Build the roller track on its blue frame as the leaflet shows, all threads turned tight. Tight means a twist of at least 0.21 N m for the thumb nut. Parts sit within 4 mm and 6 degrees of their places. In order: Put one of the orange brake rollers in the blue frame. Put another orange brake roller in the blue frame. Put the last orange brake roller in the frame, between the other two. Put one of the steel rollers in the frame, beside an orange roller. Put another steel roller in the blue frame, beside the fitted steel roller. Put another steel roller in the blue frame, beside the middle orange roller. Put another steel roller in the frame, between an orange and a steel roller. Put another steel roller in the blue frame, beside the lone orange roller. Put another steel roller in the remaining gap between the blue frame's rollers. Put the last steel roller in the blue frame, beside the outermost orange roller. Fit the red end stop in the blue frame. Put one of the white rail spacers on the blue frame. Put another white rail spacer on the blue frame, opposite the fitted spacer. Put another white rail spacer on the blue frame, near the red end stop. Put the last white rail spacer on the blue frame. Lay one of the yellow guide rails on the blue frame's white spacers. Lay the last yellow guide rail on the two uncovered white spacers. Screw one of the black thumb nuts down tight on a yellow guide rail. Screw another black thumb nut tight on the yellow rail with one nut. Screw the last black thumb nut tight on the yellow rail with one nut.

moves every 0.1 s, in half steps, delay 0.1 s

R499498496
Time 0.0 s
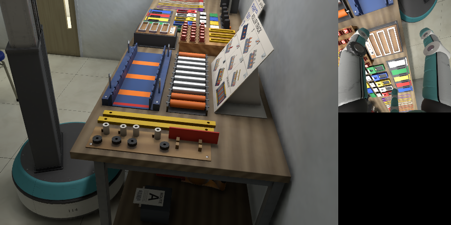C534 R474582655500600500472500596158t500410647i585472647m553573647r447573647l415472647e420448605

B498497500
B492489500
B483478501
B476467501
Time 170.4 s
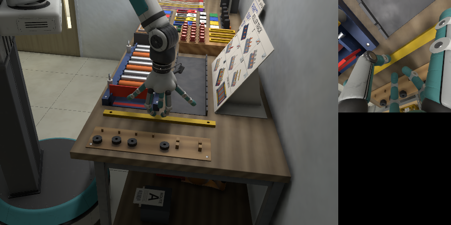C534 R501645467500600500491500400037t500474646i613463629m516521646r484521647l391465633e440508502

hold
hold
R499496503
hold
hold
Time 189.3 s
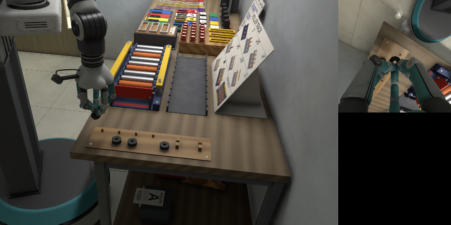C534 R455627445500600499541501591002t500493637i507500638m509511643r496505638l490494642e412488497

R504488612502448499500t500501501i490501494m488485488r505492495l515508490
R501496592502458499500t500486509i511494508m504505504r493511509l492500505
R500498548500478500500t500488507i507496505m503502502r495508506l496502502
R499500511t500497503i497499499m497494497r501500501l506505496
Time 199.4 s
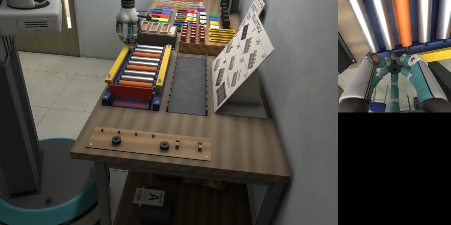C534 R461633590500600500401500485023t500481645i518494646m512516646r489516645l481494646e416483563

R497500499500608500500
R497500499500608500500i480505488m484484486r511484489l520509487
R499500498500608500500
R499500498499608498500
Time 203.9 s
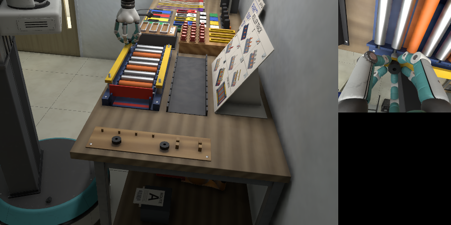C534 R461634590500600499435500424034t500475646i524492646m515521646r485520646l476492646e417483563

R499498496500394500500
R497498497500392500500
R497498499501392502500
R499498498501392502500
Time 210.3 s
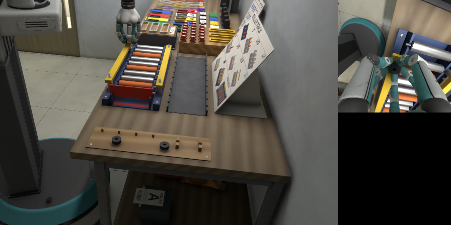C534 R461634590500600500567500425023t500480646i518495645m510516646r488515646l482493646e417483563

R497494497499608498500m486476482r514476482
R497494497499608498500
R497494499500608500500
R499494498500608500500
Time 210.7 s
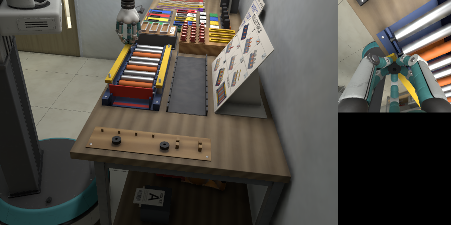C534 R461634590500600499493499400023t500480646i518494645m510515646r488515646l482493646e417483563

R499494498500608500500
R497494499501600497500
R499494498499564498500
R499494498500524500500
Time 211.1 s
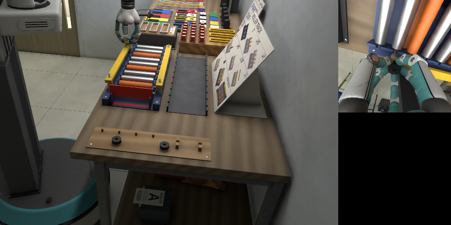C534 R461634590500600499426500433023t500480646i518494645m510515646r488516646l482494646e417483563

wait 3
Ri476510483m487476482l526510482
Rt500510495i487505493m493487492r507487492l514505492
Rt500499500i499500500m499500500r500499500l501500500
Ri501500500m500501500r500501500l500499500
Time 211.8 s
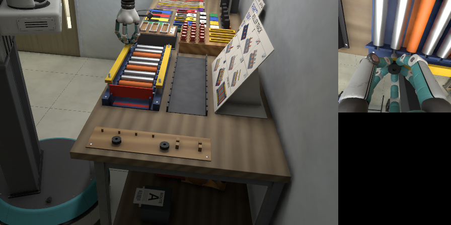C534 R461634590500600500425500434023t500480646i518494646m511516646r488516646l482494646e417483563

Rl500500499
Rt500500499i500500499m500500499r500500499l500500499
Rt500499499i500500499m501500499l499500499
Rt500496499i503499499m502502499r498501499l497499499
Rt500497500r498502499
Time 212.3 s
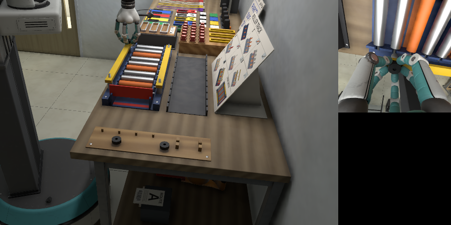C534 R461634590500600500425500434028t500478645i520494646m512518646r487518646l480493646e417483563

Rt500499500r498502499l498499500
Rt500500501i502499501m502502501r499501501l498499501
R497498497500478500500t500499501i502499501r499501501
R497498497500434500500i502499501r499501501l498500501
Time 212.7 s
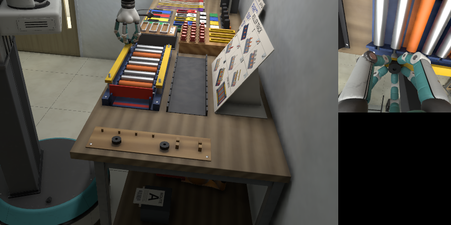C534 R461634590500600500425500434033t500475645i523493645m514520646r485520645l477492646e417483563

R499498498500404500500
R499498498500394500500m501501500
R499498498500392500500
R499498496500392500500
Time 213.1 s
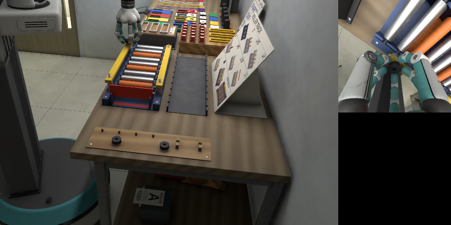C534 R461634590500600499476499403036t500474646i524492646m515521647r485521646l476492646e416483563

R499498496500392500500
R497498499500392500500
R497498499501392502500
R499498498501394502500
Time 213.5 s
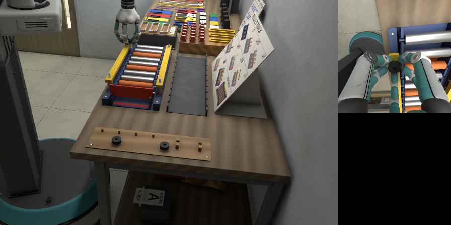C534 R461634590501600500561499421036t500474646i524492646m515522647r485521646l475492646e416483563

R499498498500394500500
R499498498500392500500
R499498496500392500500
R499500496500392500500
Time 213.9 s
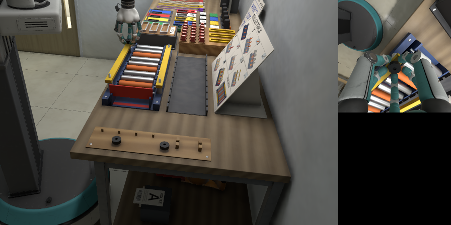C534 R461634591500600500597500478036t500474646i524492646m515522647r485521646l475492646e416483563

R499498498500392500500
R497498499500392500500
R499498498500394500500
R499498498500394500500
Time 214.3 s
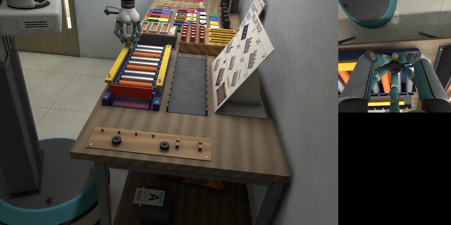C534 R461634590500600500584500554036t500474646i524492646m515522647r485521646l475492646e416483563

R499498498500392500500
R497498499500392500500
R497498497500392500500
R499498496500392500500
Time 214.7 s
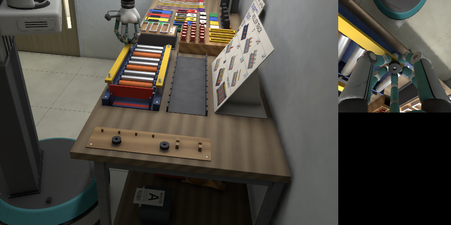C534 R461634591500600500511500599036t500474646i524492646m515522647r485521646l475492646e416483563

R499498498500394500500
R499498498500394500500
R499498498500392500500
R499498498500392500500
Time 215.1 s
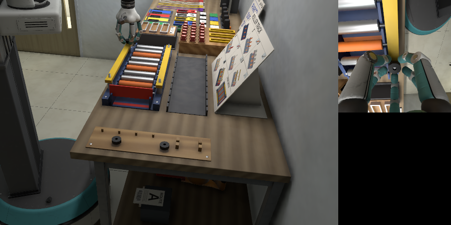C534 R461634590500600500437500578036t500474646i524492646m515522647r485521646l475492646e416483563

R499500498500392500500
R497500497500392500500
R497498497500392500500
R499498498500392500500
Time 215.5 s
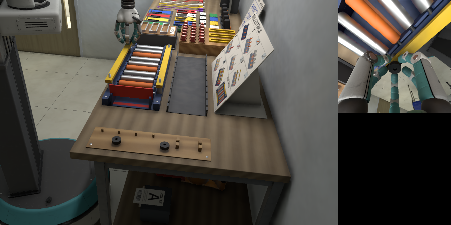C534 R461634590500600500400500510036t500474646i524492646m515522647r485521646l475492646e417483563

R499498498500416500500
R499498498500460500500
R499498498500490500500
hold
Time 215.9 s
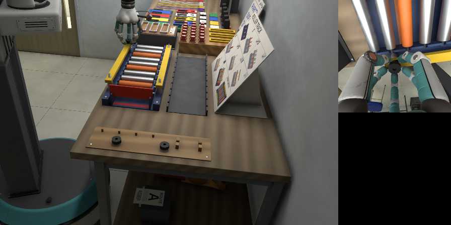C534 R461634590500600499407500463036t500474646i524492646m515522647r485521646l475492646e417483563

hold
Rt500502500i498501500m498497500r502498500l503501500
Rt500504500i496501500m497496500r503497500l504501500
Rm497496500r503497500l505501500
Rt500504500i496501500m497496500r503496500l505502500
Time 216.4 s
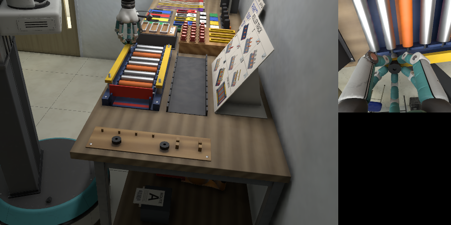C534 R461634590500600499407500463031t500477646i522493646m513519647r486519646l478493647e417483563

Rt500504500i496502500m498496500r502496500
Rt500499500i499500500m499498499r500499500l502501499
Rt500507496i489504494m493489493r507490494l513504493
Rt500514492i479507487m487482486r513482487l522507486
R499498496502524499500t500512494i482506489m488484489r511484489l520506488
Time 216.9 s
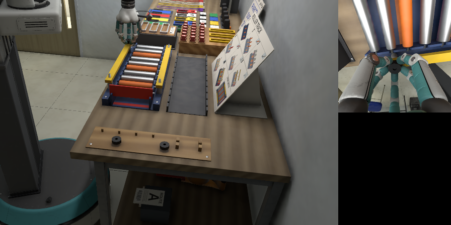C534 R461634590500600499407499463025t500479646i520493646m512516647r488517647l480493647e417483563

R499496496501566497500t500512493i481506488m488484488r512485488l520506487
R499496498499596498500r512485488
R499496498500606500500t500514492i478507486m486482486r514482486l524507485
R499496498500606500500t500516490i476508484m484480483r515480484l526507483
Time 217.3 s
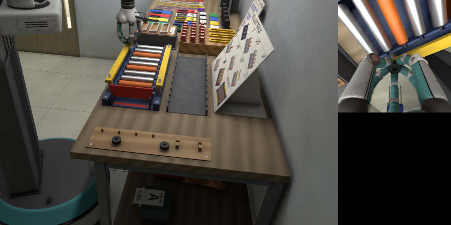C534 R461634591500600499401500512022t500481645i519494645m512515646r489516645l481495646e417483563

R499496496500608500500t500518489i473509482m482478481r516478482l528507481
R499496496500608500500
R499496496502608499500i473508482
R499496498502608499500
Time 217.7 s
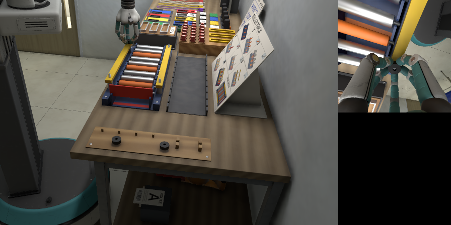C534 R461634590500600500431500573022t500481645i519494645m512515645r489515645l481495646e417483563

R499496498500608500500
R499494498500608500500
R499494498499608498500
R499496496499608498500
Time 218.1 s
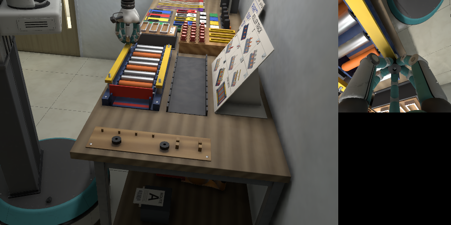C534 R461634590500600500504500600022t500481645i519494645m512515645r489515645l481495646e417483563

R499494496500606500500m481479481l529506480
R499494496502606499500
R499496496502608499500
R499494496500608500500
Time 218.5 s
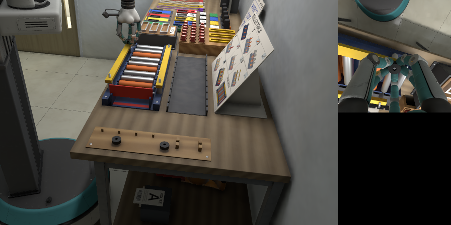C534 R461634590500600500573500568022t500481645i519494645m511515645r489515645l481494646e417483563

R499494498500608500500
R499494498500608500500
R499494496500608500500i473506482r517479482
R499494496499608498500
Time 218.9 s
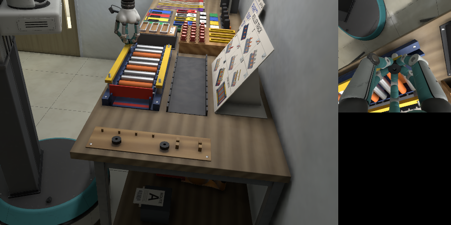C534 R461634590500600500599500485022t500481645i519494645m511515645r489515645l481494646e417483563

R499494496499608498500
R499494498502608499500
R499494498502608499500
R499494498500608500500
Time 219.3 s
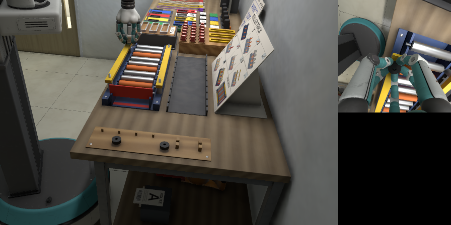C534 R461634590500600500566500425022t500481645i519494645m511515645r489515645l481494646e417483563

R499494498500606500500
R499494498499606498500
R499494498499608498500
R499494498500608500500
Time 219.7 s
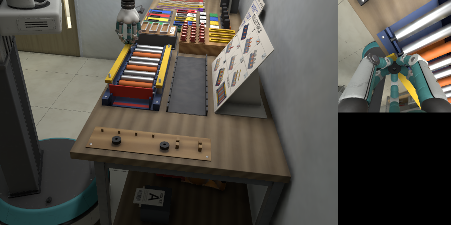C534 R461634590500600500494500400022t500481645i519494645m511515645r489515645l481494646e417483563

R499494498500608500500m481480482l529505481
R499494498500584500500
R499494498499542498500
hold
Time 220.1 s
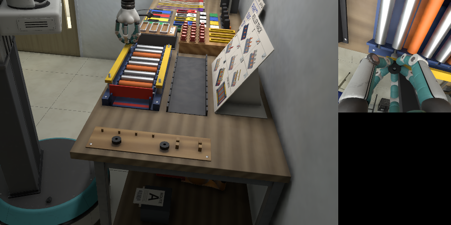C534 R461634590500600499426499432022t500481645i519494645m511515645r488515645l481494646e417483563

hold
Ri473506482r518480482l529506480
Rt500509495i485503492m490489492r510489492l516503491
Rt500499500i499500500m500499500r500499500l501500500
Ri501500500m500501500r499500500l499500500
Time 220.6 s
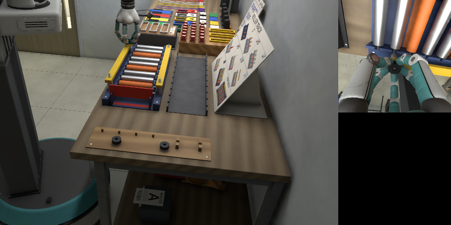C534 R461634590500600499426500433023t500480645i519494646m511516646r488516646l480494646e417483564

Rr500500499
Rt500500499i500500499m500500499r500500499l500500499
Rt500499499i500500499m500500499r500500499
Rt500497500i503499499m502502499r499502499l498499499
hold
Rt500499501
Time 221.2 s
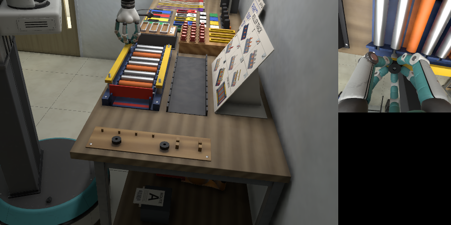C534 R461634590500600499426500433028t500478645i521494645m513518646r486518646l478493646e417483563

Rt500499501i502499501m501502501r499502501l498499501
R497498497501478502500t500498501m501502501r499502501l498499501
R497498497501436502500t500497501i502499501m502502501r499502501
R499498498500406500500r499502501
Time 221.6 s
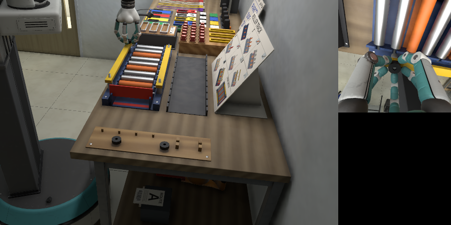C534 R461634590500600499430499429033t500476646i524492646m514520646r485520646l476492646e417483563

R499498498502396499500
R499498498500394500500
R499498496500394500500t500499500l499500500
R499498498500396500500
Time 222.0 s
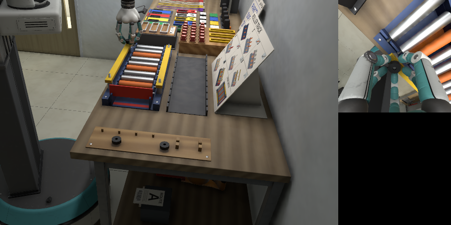C534 R461634590500600499495499400037t500474646i525492646m516521646r484521646l475492646e416483563

R499498498500396500500
R497498499500394500500
R497498497501394502500
R499498496501396502500
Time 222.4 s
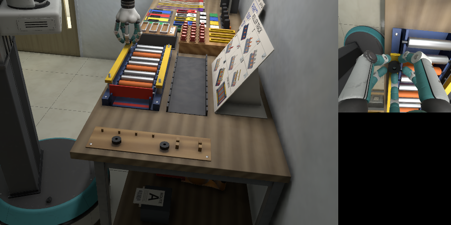C534 R461634591501600500573499432037t500473646i525492646m516521646r484521647l475492646e416483563

R499498498500396500500
R499498498500394500500
R499498498500394500500
R499500498500394500500
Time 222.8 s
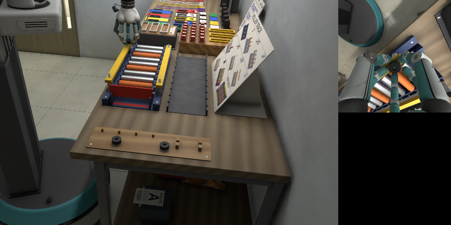C534 R461633590500600500600500503037t500473646i525492646m516521646r484521647l475492646e416483563

R499500496500396500500
R497498497500396500500
R497498499500394500500
R499498498500394500500
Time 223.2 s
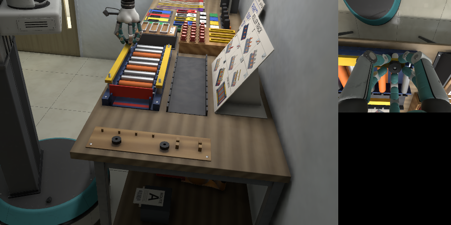C534 R461634590500600500576500564037t500473646i525492646m516521646r484521647l475492646e416483563

R499498498500422500500
R499498498500464500500
hold
hold
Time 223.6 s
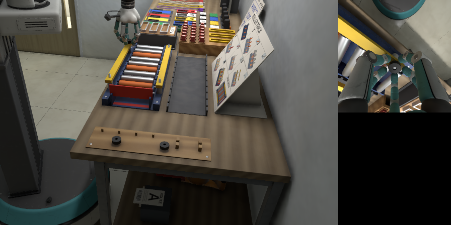C534 R461634590500600500531500595037t500473646i525492646m516521646r484521647l475492646e416483563

Rt500501500i499500500m499499500r501499500l502500500
Rt500505500i496501500m497496500r503496500l505501500
Rt500508500i493502500m497497500
Rt500504500i496501500m497497500r503496500l504501500
Rt500505500i496501500m497496500r503496500l505502500
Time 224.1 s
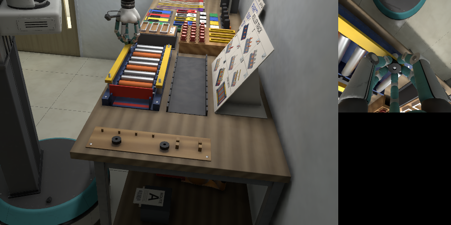C534 R461634590500600500531500595028t500479647i521493646m513518646r487518647l479493646e417483563

Rt500499500i496501500r503496500
Rm501500500r501500500l501500500
Rt500509495i489504494m493490493r507490493l512504493
Rt500517491i479507487m486481486r514481486l522507486
Rt500522487i472509479m482475480r518476479l529510479
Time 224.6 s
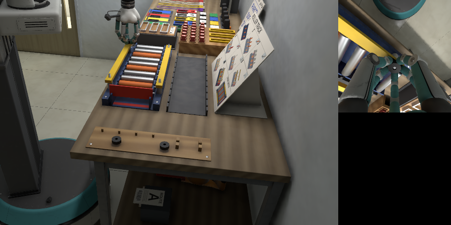C534 R461634590500600500531500595024t500480646i519494646m512517646r489515646l482493646e417483563

R499496496500508500500r518476480
R499496496500544500500r517476480
R497496499500580500500l527510481
R497496499500596500500
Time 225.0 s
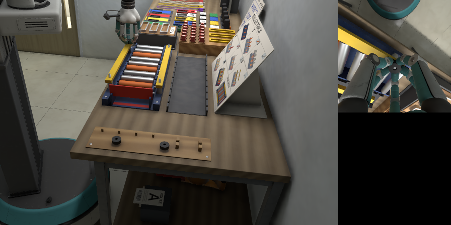C534 R461634590500600500551500586022t500481646i518494646m511517646r490515646l483494646e417483563

R499496498500598500500
R499496498499598498500
R499496498499600498500
R499496498502600499500
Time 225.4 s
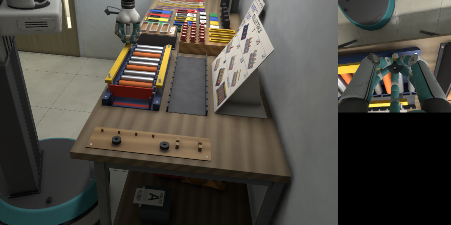C534 R461634590500600499595500531022t500481646i518494646m511517646r490515646l482494646e417483563

R499496498502598499500
R499496498500598500500
R499496498500600500500i473510481m484475481r515475481
R499496498499600498500
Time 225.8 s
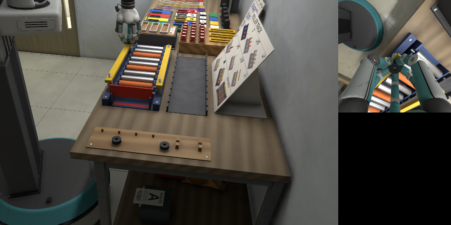C534 R461634590500600499592500460022t500481646i518493646m511516646r490516646l483494646e417483563

R499496498499596498500
R499496498502584499500
R499496498502574499500i474511481l526507482
R501496497500568500500i475514481m480478481r511472481l527503482
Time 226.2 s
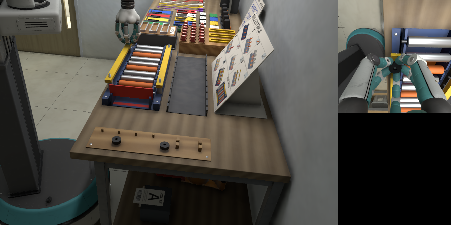C534 R461634590500600500548500412023t500481646i517490645m514513646r493518646l482498645e417483563

R499496498500566500500i477517482r508471481l529500482
R499494498499568498500i479520482m477483482r506470481l529496482
R499494498499562498500i479522482m476484482r505469481l530495482
R499494498500538500500m476485482r504469480l530494481
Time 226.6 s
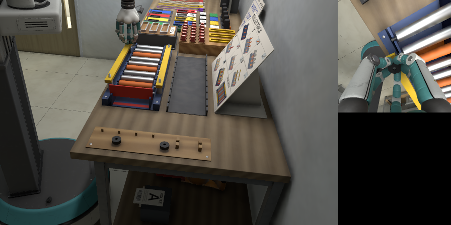C534 R461634590500600499497499400022t500481645i515488645m515511645r495518645l481499645e417483563

Rt500521487i480523481m476484482r504468480l531494481
Ri480524481m476485482r503468480l531493481
Ri480525481m475485482r503467480l531492481
Rr502467480l531491481
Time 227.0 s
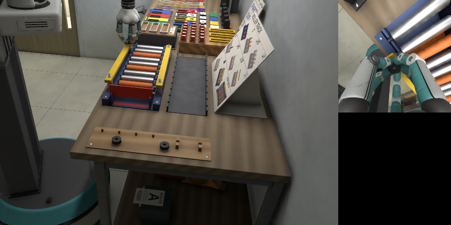C534 R461634590500600499492499400022t500481645i515489645m515512645r494518645l481499645e417483563

Rt501521487i481526481r502466479l532490480
R497492499t501521487i481527481m475486482r502466479
hold
R497492497l531500480
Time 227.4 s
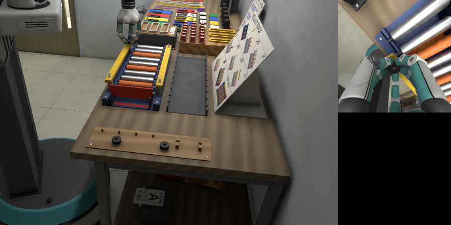C534 R461634590500600499492499400022t500481646i517496645m509515645r489516646l482489646e417483563

R495492497t501521487i480517483m483481483l530507480
Ri481507487r509468478l530508480
Rt501523486i480491489m491482487r509470479l530511479
R496492499500516500500t501523486m492481488l529512479
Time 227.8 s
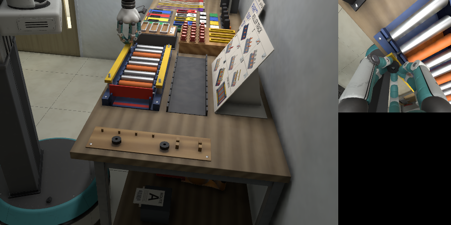C534 R461634590500600499492499400022t500479646i513512639m503516644r488515646l482488646e417483563

R496494499500542500500i481492490m493481488
R496494501500560500500m494481488r508470479l530512479
R496494501500568500500i480494488m493481488r506469479l530511479
R497494503502554499500i478494488l532510478
